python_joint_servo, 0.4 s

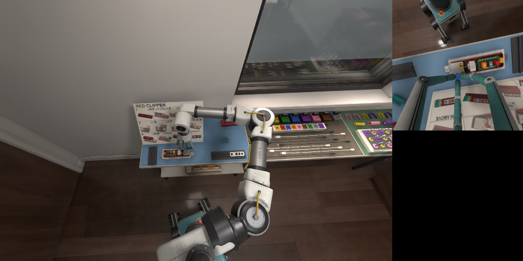R joints 100 43 -100 102 -87 84 -151, 500 -129 83, -1 0 -100, 87 49 -1, 7, tips 0 -11 200, 10 6 200, -7 4 198. Torso joints 306. Base. Head -22 60. Camera 101 -33 1011, 46 -19 -87, -38 -92 0
arm.servo_j([1.749, 0.752, -1.751, 1.783, -1.517, 1.461, -2.630])
arm.gripper.move(0.007)
arm.move_thumb(0.000, -0.011, 0.200)
arm.move_index(0.010, 0.006, 0.200)
arm.move_middle(-0.007, 0.004, 0.198)
torso.move(0.306)
base.move(0.000, 0.000, 0.000)
head.move(-0.392, 1.049)

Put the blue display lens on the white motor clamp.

arm.servo_j([1.728, 0.625, -1.762, 1.717, -1.520, 1.427, -2.821])
arm.gripper.move(0.000)
arm.move_thumb(0.000, -0.006, 0.199)
arm.move_index(0.004, 0.000, 0.197)
arm.move_middle(-0.004, 0.003, 0.197)
